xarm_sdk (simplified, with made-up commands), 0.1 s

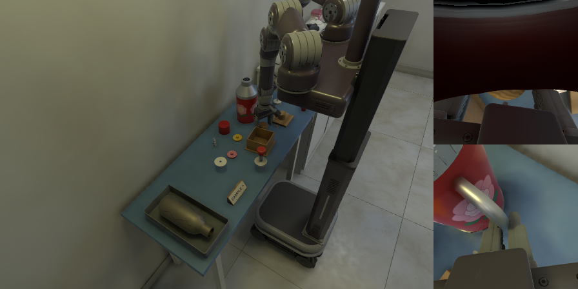R 396 -176 97, 49 49 -72, 70 -71 0, 11. L 280 -43 34, 0 0 -100, -47 -88 0, 72. Base. Camera -191 932 982, 45 -55 -71, -82 -57 -8
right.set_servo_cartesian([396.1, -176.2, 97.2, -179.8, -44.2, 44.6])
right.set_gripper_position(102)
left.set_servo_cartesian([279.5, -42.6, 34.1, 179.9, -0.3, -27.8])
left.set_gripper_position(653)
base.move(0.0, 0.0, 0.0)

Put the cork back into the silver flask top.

right.set_servo_cartesian([396.4, -176.0, 97.5, -180.3, -44.5, 44.8])
right.set_gripper_position(0)
left.set_servo_cartesian([279.4, -42.6, 34.2, 179.9, -0.3, -27.8])
left.set_gripper_position(291)
base.move(0.1, 0.0, 0.0)
